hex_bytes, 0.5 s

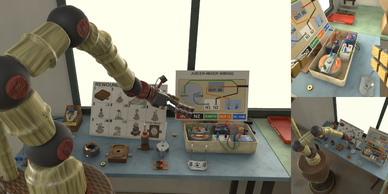R 173 536 997, 85 47 25, 30 -3 -95, 131. Base. Camera 792, -1 44 90, 100 2 0

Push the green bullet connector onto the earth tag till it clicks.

done
